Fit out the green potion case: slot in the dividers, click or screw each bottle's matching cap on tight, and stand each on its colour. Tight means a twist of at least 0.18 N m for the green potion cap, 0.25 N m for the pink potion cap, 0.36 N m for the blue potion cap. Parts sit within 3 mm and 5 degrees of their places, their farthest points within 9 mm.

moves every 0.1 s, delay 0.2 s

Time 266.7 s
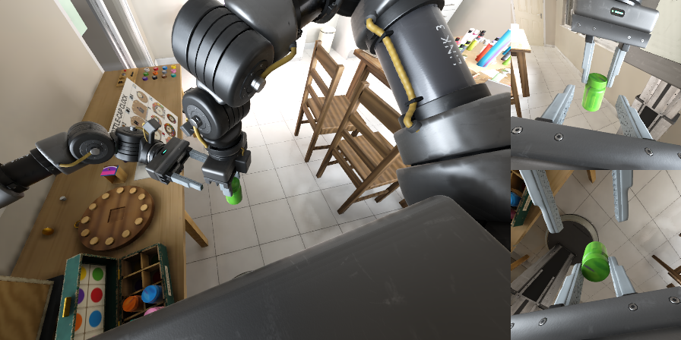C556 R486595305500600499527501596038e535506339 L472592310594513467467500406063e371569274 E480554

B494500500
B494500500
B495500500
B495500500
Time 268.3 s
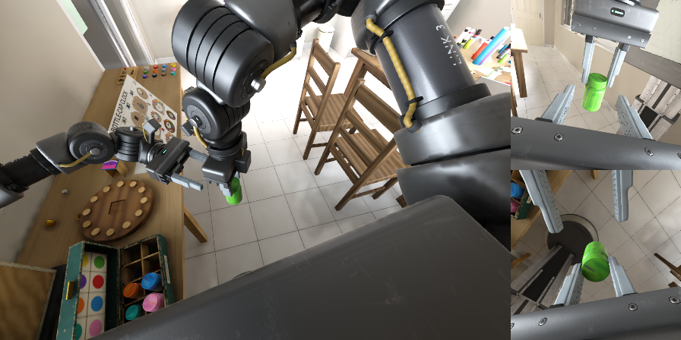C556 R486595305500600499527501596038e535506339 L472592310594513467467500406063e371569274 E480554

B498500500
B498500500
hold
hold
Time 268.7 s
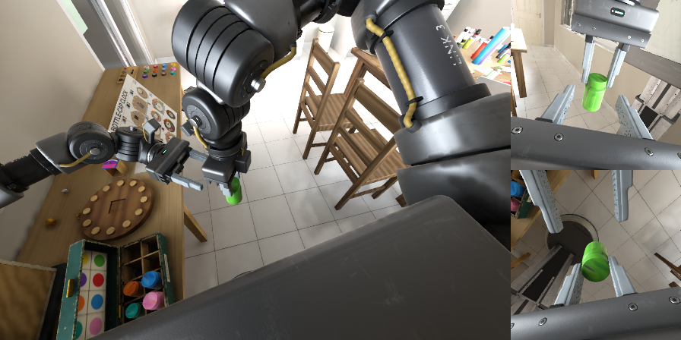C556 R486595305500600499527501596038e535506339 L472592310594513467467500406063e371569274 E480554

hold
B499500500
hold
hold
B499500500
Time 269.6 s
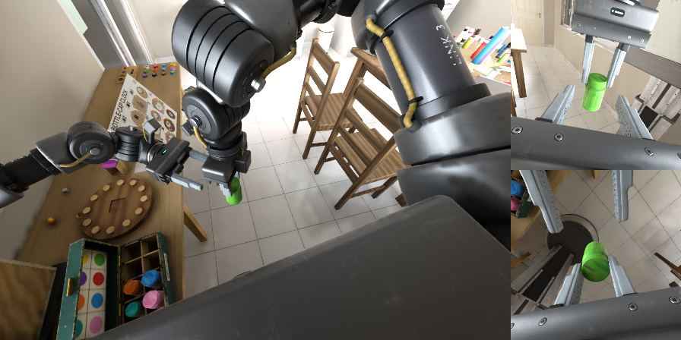C556 R486595305500600499527501596038e535506338 L472592310594513467467499406063e371569274 E480554

B497500500
B496500500
B496500500
B495500500
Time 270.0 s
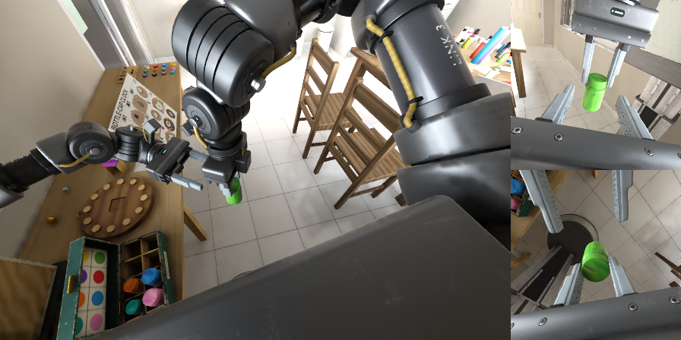C556 R486595305500600499527501596038e535506339 L472592310594513467467500406063e371569274 E480554

B495500500
B495500500
B495500500
B495500500
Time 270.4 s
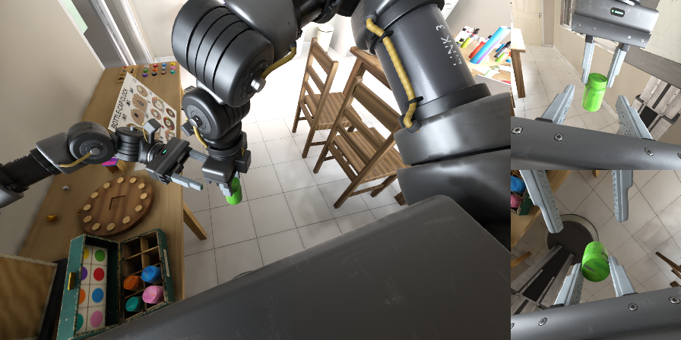C556 R486595305500600499527501596038e535506339 L472592310594513467467500406063e371569274 E480554

B495500500
B495500500
B495500500
B494500500
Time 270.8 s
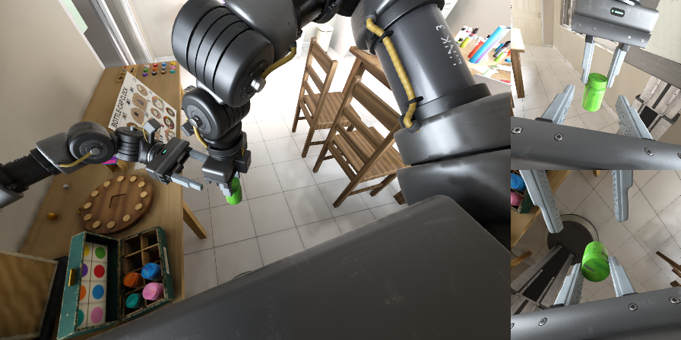C556 R486595305500600499527501596038e535506339 L472592310594513467467500406063e371569274 E480554

B494500500
B495500500
B495500500
B495500500
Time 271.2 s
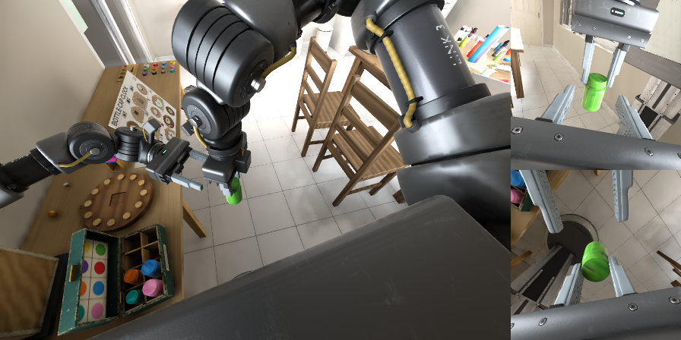C556 R486595305500600499527501596038e535506339 L472592310594513467467500406063e371569274 E480554

B495500500
B496500500
B496500500
B496500500
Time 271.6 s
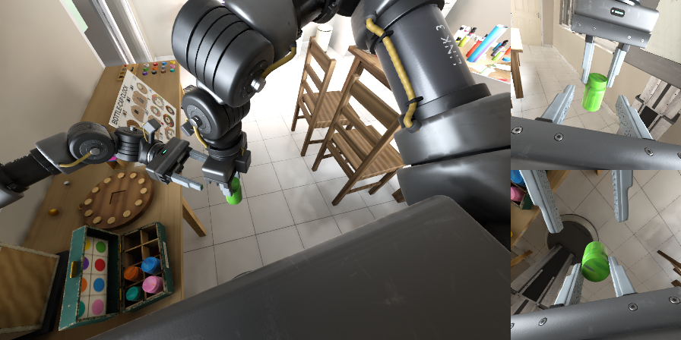C556 R486595305500600499527501596038e535506339 L472592310594513467467500406063e371569274 E480554

B496500500
B497500500
B497500500
B497500500
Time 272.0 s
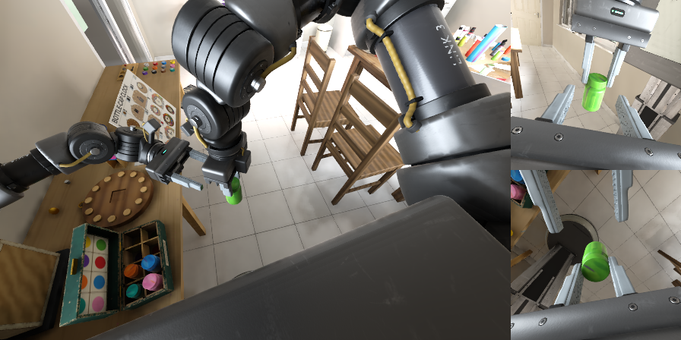C556 R486595305500600499527501596038e535506339 L472592310594513467467499406063e371569274 E480554

hold
B499500500
B498500500
hold
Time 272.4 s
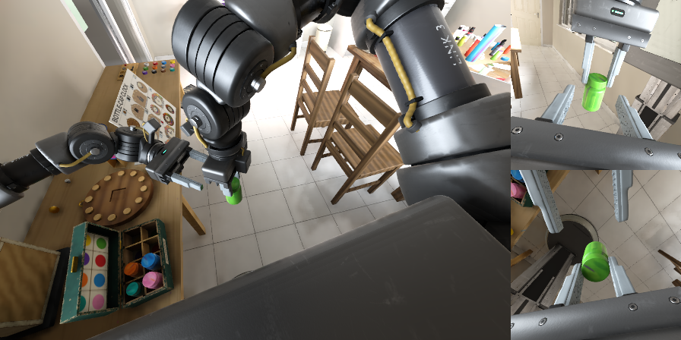C556 R486595305500600499527501596038e535506339 L472592310594513467467500406063e371569274 E480554

hold
hold
hold
B499500500
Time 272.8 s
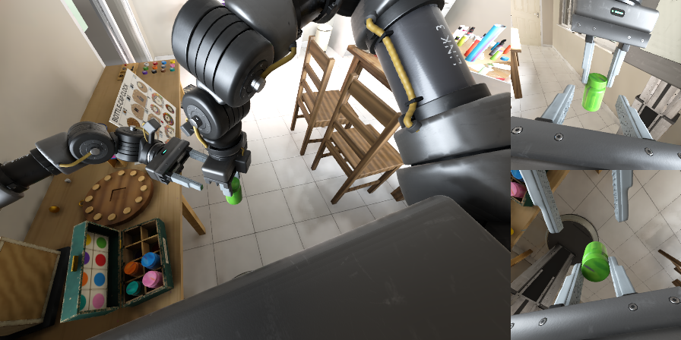C556 R486595305500600499527501596038e535506339 L472592310594513467467500406063e371569274 E480554

hold
B498500500
B497500500
B497500500
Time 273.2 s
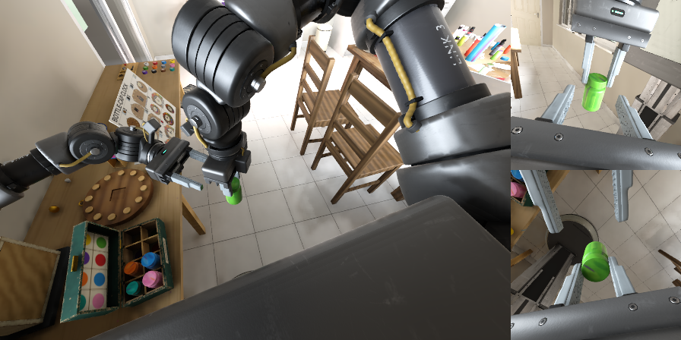C556 R486595305500600499527501596038e535506339 L472592310594513467467499406063e371569274 E480554

B497500500
B497500500
B496500500
B496500500
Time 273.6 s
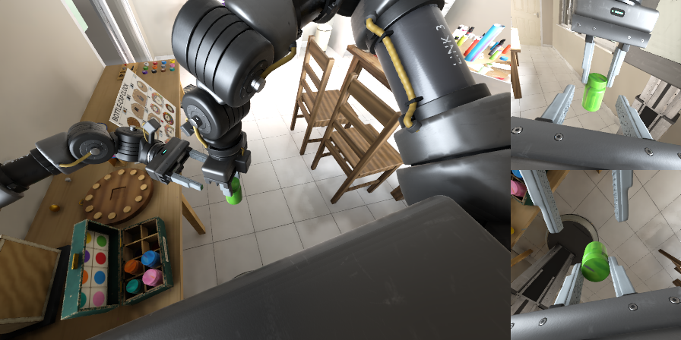C556 R486595305500600499527501596038e535506339 L472592310594513467467500406063e371569274 E480554

B495500500
B495500500
B495500500
B495500500
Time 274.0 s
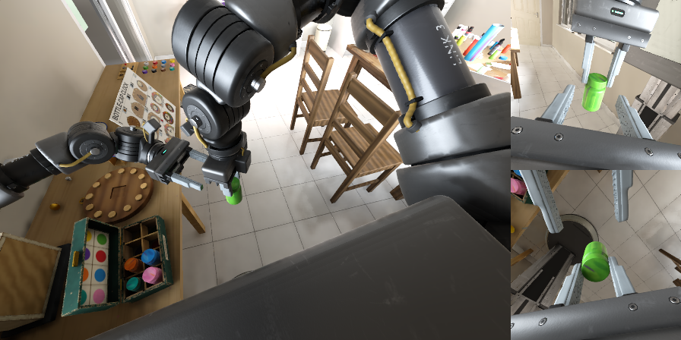C556 R486595305500600499527501596038e535506339 L472592310594513467467500406063e371569274 E480554

B495500500
B495500500
B495500500
B494500500
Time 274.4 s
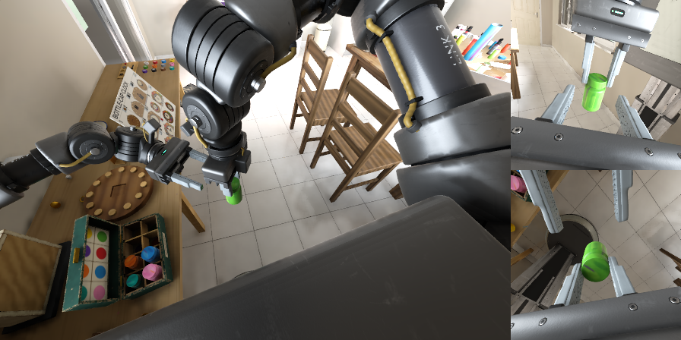C556 R486595305500600499527501596038e535506339 L472592310594513467467500406063e371569274 E480554

B494500500
B495500500
B495500500
B495500500
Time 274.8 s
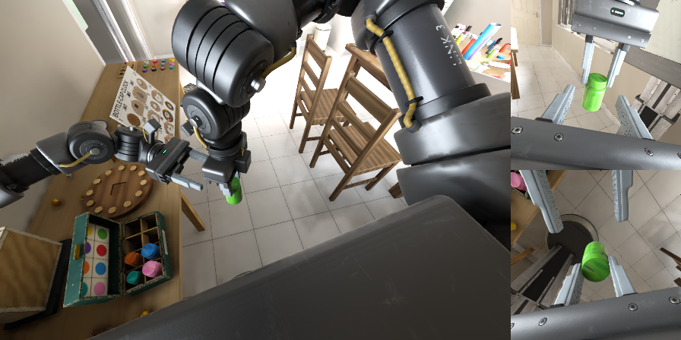C556 R486595305500600499527501596038e535506339 L472592310594513467467500406063e371569274 E480554

B495500500
B496500500
B496500500
B496500500
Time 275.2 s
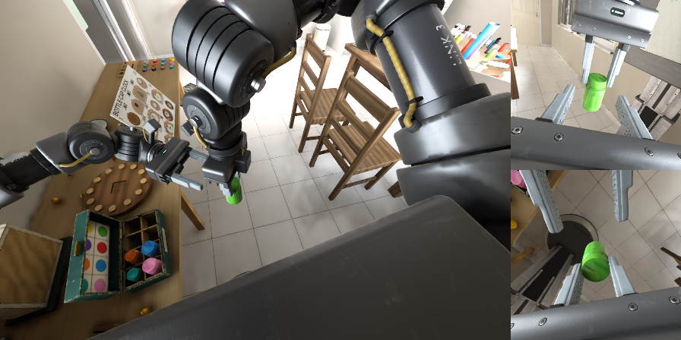C556 R486595305500600499527501596038e535506339 L472592310594513467467500406063e371569274 E480554

B496500500
B496500500
B496500500
B497500500
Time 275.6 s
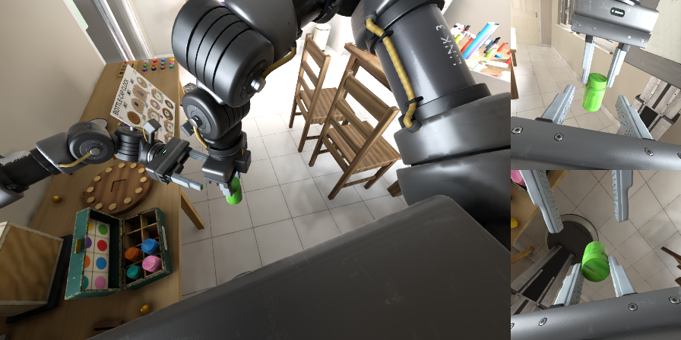C556 R486595305500600499527501596038e535506339 L472592310594513467467500406063e371569274 E480554

B498500500
B498500500
hold
B499500500
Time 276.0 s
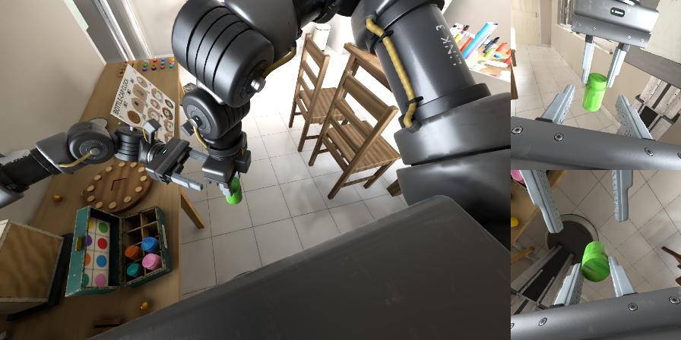C556 R486595305500600499527501596038e535506339 L472592310594513467467500406063e371569274 E480554

hold
hold
B499500500
B498500500
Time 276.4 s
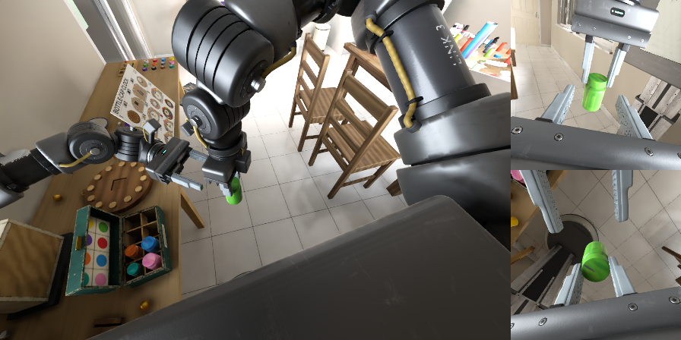C556 R486595305500600499527501596038e535506339 L472592310594513467467500406063e371569274 E480554

B497500500
B496500500
B495500500
B495500500
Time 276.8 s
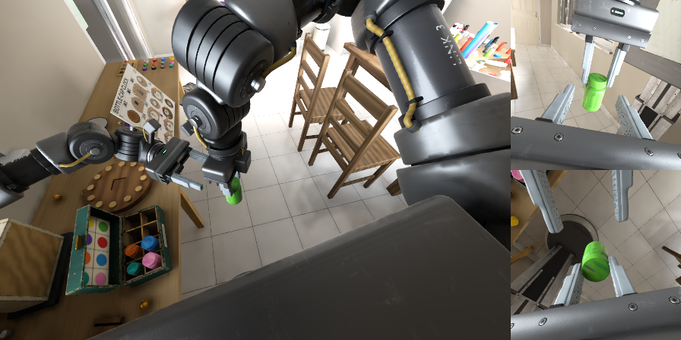C556 R486595305500600499527501596038e535506338 L472592310594513467467499406063e371569274 E480554

B496500500
B497500500
B498500500
hold
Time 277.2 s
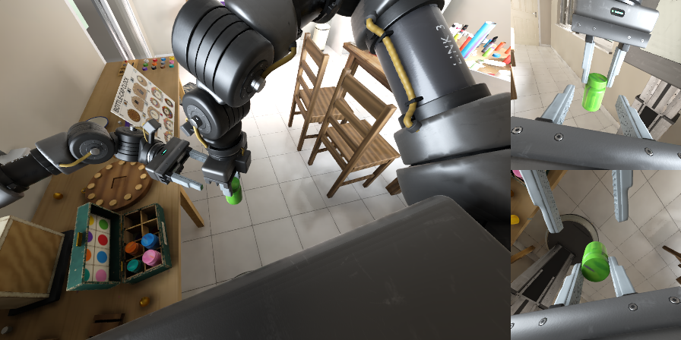C556 R486595305500600499527501596038e535506339 L472592310594513467467500406063e371569274 E480554

hold
hold
B500500502
B500500503
B500500504
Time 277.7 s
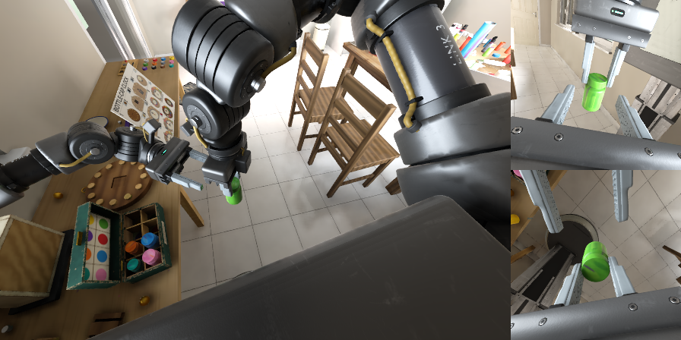C556 R486595305500600499527501596038e535506339 L472592310594513467467500406063e371569274 E480554

B500500504
B500500505
B500500505
B500500505
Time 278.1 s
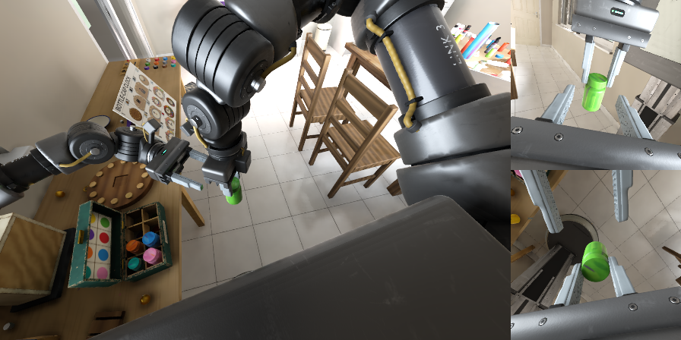C556 R486595305500600499527501596038e535506339 L472592310594513467467500406063e371569274 E480554

B500500506
B500500507
B500500507
B500500508
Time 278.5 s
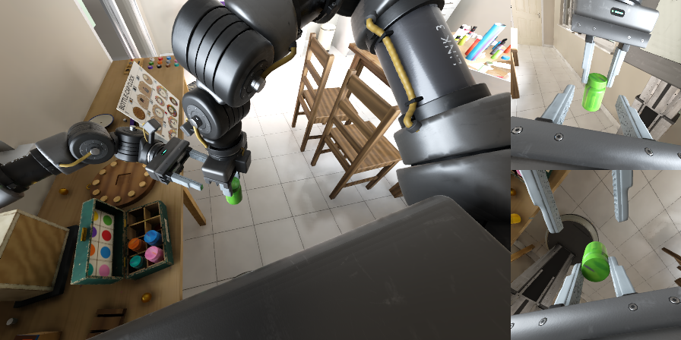C556 R486595305500600499527501596038e535506339 L472592310594513467467500406063e371569274 E480554

B500500508
B500500508
B500500508
B500500509
